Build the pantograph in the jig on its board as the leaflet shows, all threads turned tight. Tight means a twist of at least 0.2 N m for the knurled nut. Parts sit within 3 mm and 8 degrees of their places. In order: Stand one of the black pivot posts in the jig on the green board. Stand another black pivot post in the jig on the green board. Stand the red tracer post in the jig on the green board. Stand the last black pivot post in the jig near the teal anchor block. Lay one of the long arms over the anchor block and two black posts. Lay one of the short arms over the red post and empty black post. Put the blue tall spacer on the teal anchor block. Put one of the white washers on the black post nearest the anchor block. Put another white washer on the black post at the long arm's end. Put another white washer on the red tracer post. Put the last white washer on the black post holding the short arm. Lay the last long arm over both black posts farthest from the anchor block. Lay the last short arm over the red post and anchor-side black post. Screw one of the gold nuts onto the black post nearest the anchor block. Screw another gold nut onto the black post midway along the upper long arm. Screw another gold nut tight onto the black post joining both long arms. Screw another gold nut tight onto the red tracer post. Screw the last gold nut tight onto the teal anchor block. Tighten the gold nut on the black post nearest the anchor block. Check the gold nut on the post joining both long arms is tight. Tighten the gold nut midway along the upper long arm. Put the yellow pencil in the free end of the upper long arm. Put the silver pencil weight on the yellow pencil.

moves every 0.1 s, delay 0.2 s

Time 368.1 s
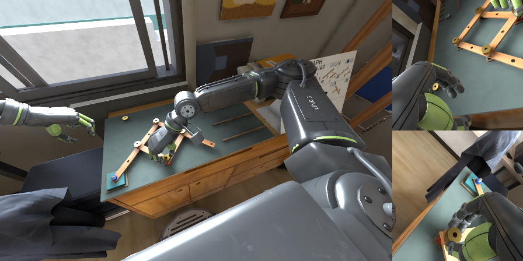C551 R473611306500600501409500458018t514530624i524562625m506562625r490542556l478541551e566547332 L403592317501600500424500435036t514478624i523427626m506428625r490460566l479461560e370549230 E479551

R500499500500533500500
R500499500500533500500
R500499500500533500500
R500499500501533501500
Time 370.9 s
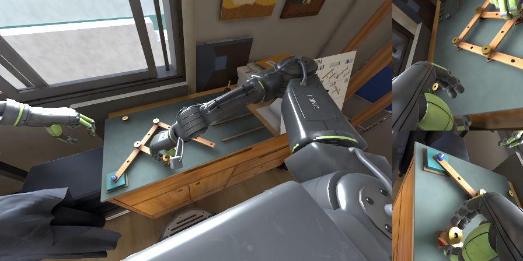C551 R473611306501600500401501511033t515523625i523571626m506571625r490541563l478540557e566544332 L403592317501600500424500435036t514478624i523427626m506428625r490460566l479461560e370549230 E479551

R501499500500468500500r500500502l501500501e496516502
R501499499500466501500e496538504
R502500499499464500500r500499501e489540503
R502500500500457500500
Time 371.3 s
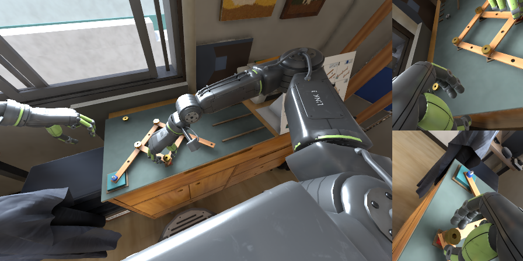C551 R473610307501600501407501462033t515523625i523571626m506571625r490541565l478540559e566543332 L403592317501600500424500435036t514478624i523427626m506428625r490460566l479461560e370549230 E479551

R502500499500451500500
R501499498500448500500
R501499499500451500500e457502501
R501499500501469500500
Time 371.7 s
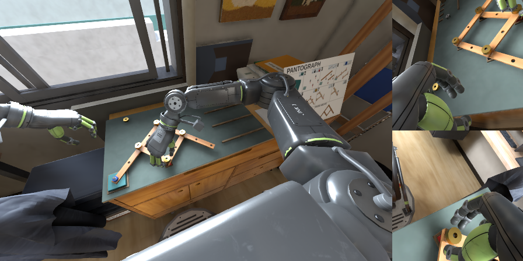C551 R474612306500600500448500415033t515523625i523571626m506571625r490540566l479540559e557558333 L403594317501600500424500435036t514478624i523427626m506428625r490460566l479461560e370550230 E479551

R501498500501488500500
hold
R502500500
hold
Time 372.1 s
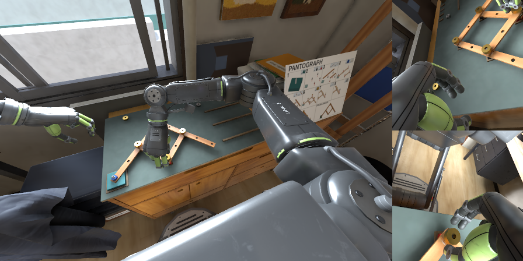C551 R474610306500600500493500400033t515523625i523571626m506571625r490540566l479540559e546556333 L403591317501600500424501435036t514478624i523427626m506428625r490460566l479461560e371549230 E479551

hold
R501500499500501500500t500507500i500494500m500495500
hold
R502500500500501500500t500507500i500494500m500495500
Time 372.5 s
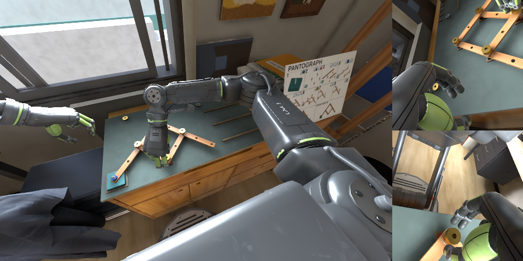C551 R474610306500600500493500400033t515523625i523571626m506571625r490540566l479540559e545556333 L403592317501600500424500435036t514478624i523427626m506428625r490460566l479461560e370549230 E479551

R502500500500501500500t500500499i500494500m500495500
R501500499500502500500i500499500m500495500
Rm500495500
Rt501511498i500497499m500499499
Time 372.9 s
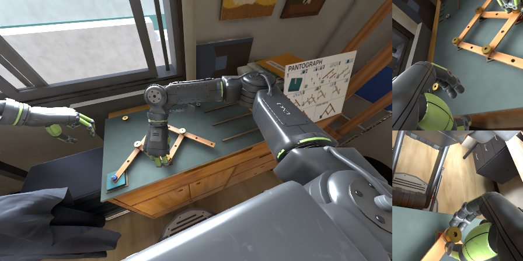C551 R474610307500600500491500400022t515528625i523565626m506565625r490540566l479540559e546556333 L403592317501600500424500435036t514478624i523427626m506428625r490460566l479461560e370549230 E479551

R501499500500502501500t502519496i499492498m500497498r500500497l500500498
R501499500500508501500t501515497i499494498m500498498
R501499499500514500500t501514496i499492497m500494497r500500497l501500497
R501499499500522500500t502514496m499493497r500500497
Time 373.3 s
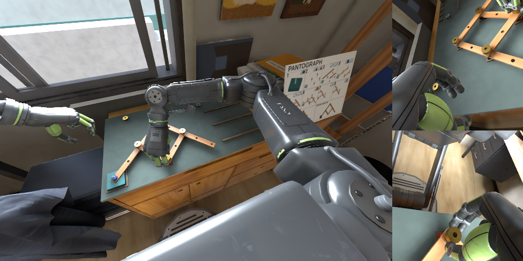C551 R474610307500600500489500401020t515529624i524564626m506564625r490540565l479540559e546556333 L403592317501600500424500435036t514478624i523427626m506428625r490460566l479461560e370549230 E479551

R501499499500529500500i499492498l501501498
R501499499500531501500t503515496i499493498r500500497l500500498e527494499
R501499499500532501500l500500498
R501499499500532500500r500501497l500500498
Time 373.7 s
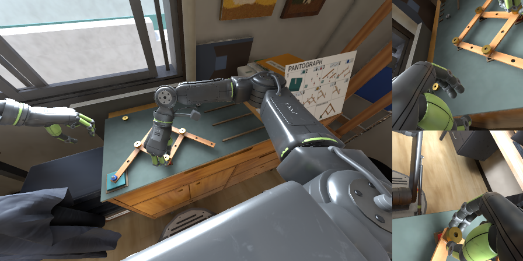C551 R474610307501600500458500409019t514530624i524562625m506564625r490540562l479540556e554556333 L403592317501600500424500435036t514478624i523427626m506428625r490460566l479461560e370549230 E479551

R501499499500532500500
R500498499500532501500t504515496r500501497l500501498
R500498499500532501500
R501499499500532501500e510486498
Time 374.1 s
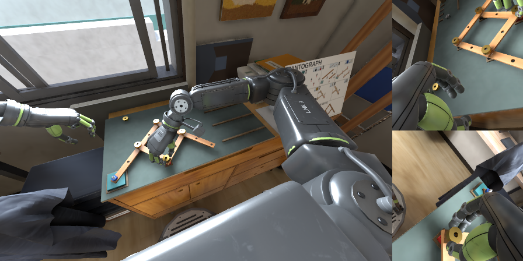C551 R474611307501600500421501439019t513530624i524562625m506564625r490541558l478540553e564553332 L403592317501600500424500435036t514478624i523427626m506428625r490460566l479461560e370549230 E479551

R501499499499532500500r500501499l500501499
R501499499499532500500
R500499500500532500500t504516496i498493498m500493497r500502499
R500499500500532500500t505518495i498492498m500492497
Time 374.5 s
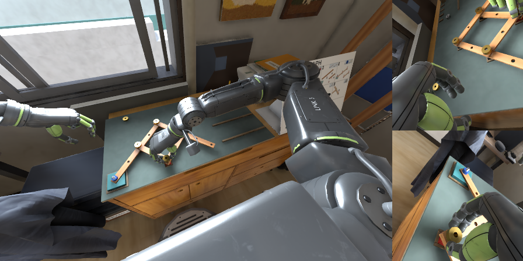C551 R473611306500600500402500482019t514529624i524562625m506564625r490541557l478541552e568548332 L403592317501600500424500435036t514478624i523427626m506428625r490460566l479461560e370549230 E479551

R500498500500533501500t505520494i498491497m500491497
R500498500500533501500i498489496m500491496
R500499500500532500500
R500499500500532500500e470506503
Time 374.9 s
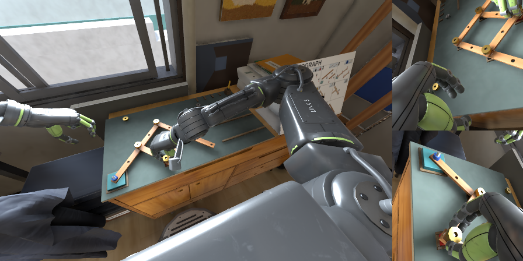C551 R474611306500600500404500529018t515530624i524563626m506564625r490543556l478542551e566552332 L403593317501600500424500435036t514478624i523427626m506428625r490460566l479461560e370549230 E479551

R500499500500532500500
R501499500501532500500
R501499500501533499500
R501499500500533499500e463505498
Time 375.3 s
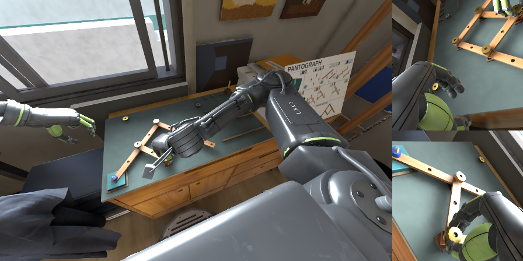C551 R473611306500600499428500570018t515530624i523562625m506563625r490543556l478542551e554556333 L403592317501600500424500435036t514478624i523427626m506428625r490460566l479461560e370549230 E479551

R501499500500530500500e466493497
R501499500500519500500
R501499500500507499500
R502499500
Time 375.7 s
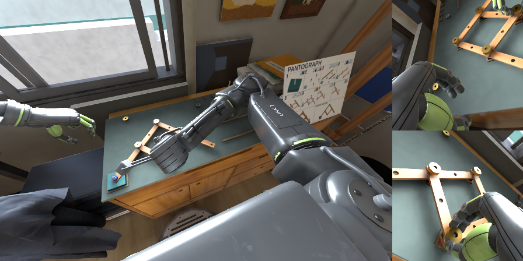C551 R473611307499600499468500595018t515530625i523562625m506563625r490543556l478542551e540557333 L403593317501600500424500435036t514478624i523427626m506428625r490460566l479461560e370549230 E479551

hold
Rt502520493i499490497m500492497
hold
R501498500501499500500t501511497i499495498m500496498e499495500
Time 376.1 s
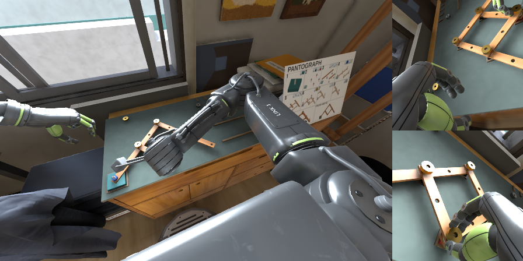C551 R473611307500600499474501596018t516530625i523562625m506563625r490543556l478542551e538557332 L403592317501600500424500435036t514478624i523427626m506428625r490460566l479461560e370549230 E479551

R501498500500498500500t500499500i499500500m500499500e501489501
R501498500500497500500t500498500i499502500m500502500e502489501
R501498500500497500500t501496500i500504500m500504500e502489501
R501499499500485500500t501495500i500507500m500507500r500499502l500499501e513488502
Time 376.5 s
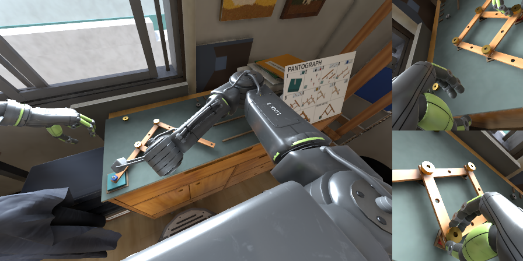C551 R473611307500600500472500596020t515529624i524563625m507564625r490543556l478542551e538554333 L403592317501600500424500435036t514478624i523427626m506428625r490460566l479461560e370549230 E479551

R502499499500465500500t500495500m500505500r500497503l500500503
R502499499500451500500t499498500r500499505l500499503
R502499499500446500500r500499503l501498506
R502499499500448501500r500501505
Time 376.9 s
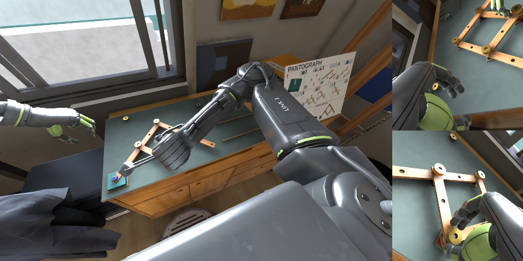C551 R474611307501600500448501585031t516523625i523569625m507570625r490542557l478541552e545550334 L403592317501600500424500435036t514478624i523427626m506428625r490460566l479461560e371549230 E479551

R501499499500453501500r500499505l500500503
R501499499499457500500r500499505l500500502
R501499499499463500500e509480497
R500499500500468501500
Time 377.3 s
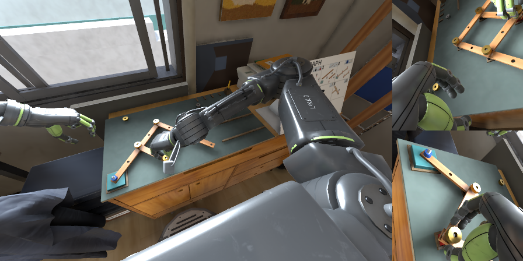C551 R473611306501600500403501526033t515523625i523570625m507571625r490541563l478539558e564546332 L403592317501600500424500435036t514478624i523427626m506428625r490460566l479461560e370549230 E479551

R500499500500469501500l501500501
R501499500500469500500e498515502
R501498499500468500500e497535503
R502499498500466500500e493544503 Le500501501
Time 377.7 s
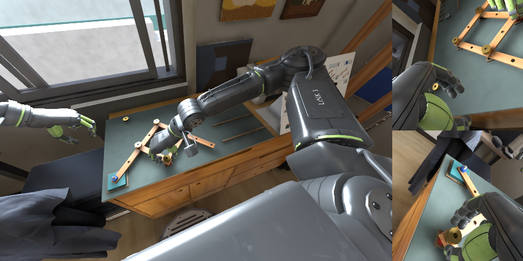C551 R473612307500600500403500475033t515523625i523570625m507571625r490540566l478539559e566540331 L403593317501600500424500435036t514478624i523427626m506428625r490460566l479461560e370550230 E479551

R502499499500458500500e482541503
R501499500500450500500
R501501499500446500500
R501499499500451500500
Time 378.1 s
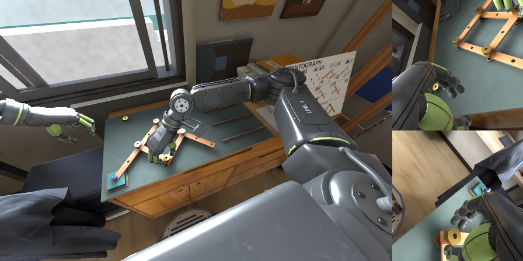C551 R473610307500600500430501429033t515523625i523570625m507571625r490540566l479539560e562555333 L403592317501600500424500435036t514478624i523427626m506428625r490460566l479461560e370549230 E479551

R501499499500470500500
hold
hold
hold
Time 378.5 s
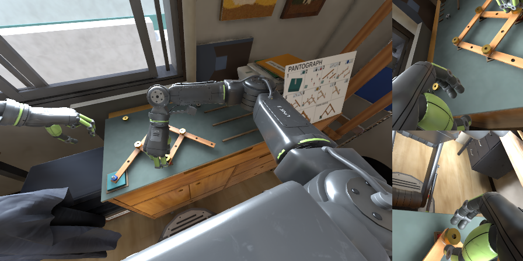C551 R474610306500600499487499401033t515523625i523570625m507571625r490540566l479539560e547560333 L403592317501600500424500435036t514478624i523427626m506428625r490460566l479461560e371549230 E479551

hold
Rt500502500i500499500m500499500
Rt500506500i500495500m500496500
hold
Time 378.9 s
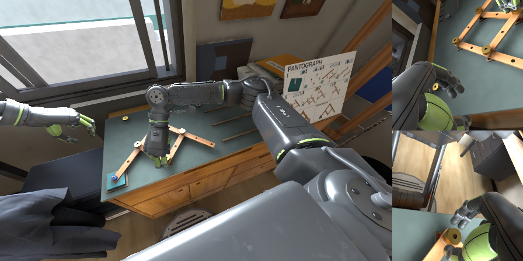C551 R474611306500600500488500401033t515523625i523570625m507571625r490540566l479539560e546560333 L403592317501600500424500435036t514478624i523427626m506428625r490460566l479461560e370549230 E479551

R501500500500501500500t500505500i500495500m500496500
Rt500500499i500495500m500495500
R502499499500501500500t500499500i500495500
R502499499500502500500i501500500m500495500
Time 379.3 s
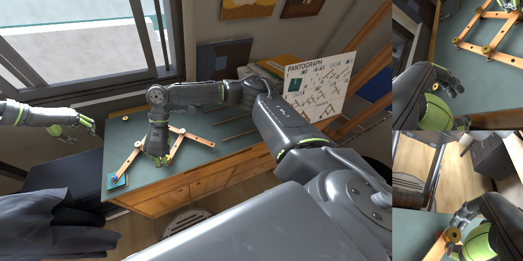C551 R474611307500600500487500401023t515528625i523566625m507567625r490540566l479539560e547560333 L403592317501600500424500435036t514478624i523427626m506428625r490460566l479461560e370549230 E479551

Ri500501500m500495500
R501499500500502500500m500495500
R501499499500507500500t501507498i499495499m499498499r500500499e506497500
R501500499501514501500t501512497i499493498m499497498r500500497l500500497
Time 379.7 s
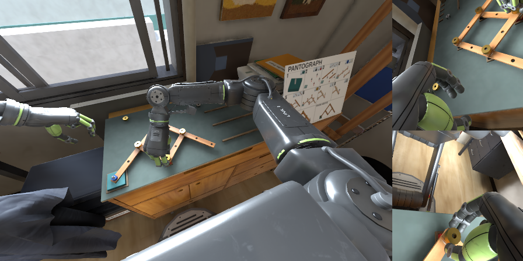C551 R474611307500600500485500401022t515526625i524564626m507562625r490540566l479539560e547560333 L403592317501600500424500435036t514478624i523427626m506428625r490460566l479461560e370549230 E479551

R501500500501524501500t501514496i499492498m499496497
R502500499500531500500t501514496m500494497r500500497e527497500
R501499499500534500500t502515496i499492498r500500497l501500498
R501499500500534501500t503515496r500500497l501501498
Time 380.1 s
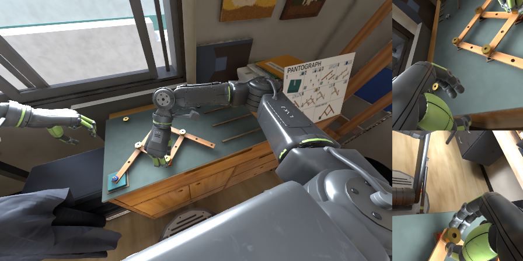C551 R474612307500600501465501406019t514528624i523562625m506561625r490540564l479540557e553560333 L403593317501600500424500435036t514478624i523427626m506428625r490460566l479461560e370550230 E479551

R501499500500534501500t504517495i499491497m500493497r500500497l501501498
R501499500500535500500t504514497i499493498m500494498r500500497l500500498e519488497
R501499499500534500500l500500498 Le500500500
R501499499500535501500t504516496i498492497m499493497r500501497l500500498e512487498 Le500504501
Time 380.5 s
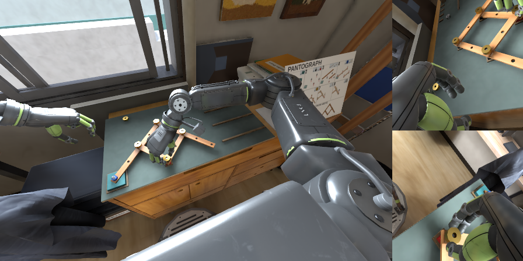C551 R473611307500600500423500436018t514529624i524562625m506561625r491540561l479540555e564556332 L403592317501600500424500435036t514478624i523427626m506428625r490460566l479461560e370549230 E479551

R502500499499535500500t503514496m499494497l500501498
R501499499500534500500t503516495m499494497
R501500499500535500500t503515496i499492498r499501499l500501499
R500499500500535501500t503517495i499491497
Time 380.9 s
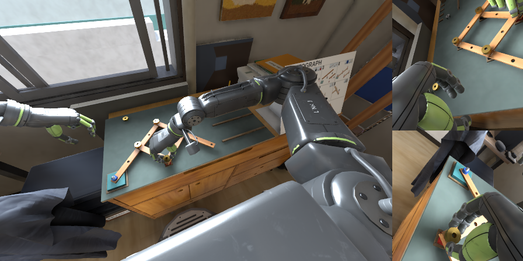C551 R473611307500600500402500482018t514528624i524562625m506561625r491541557l479541552e569552331 L403592317501600500424500435036t514478624i523427626m506428625r490460566l479461560e370550230 E479551

R500499500500535501500t504519494i499490497m500493497r499501499l500501499
R500499500500535500500t504520494i498489497m500492497r500502499
R500499500500536500500
R500499500500536500500e466509503
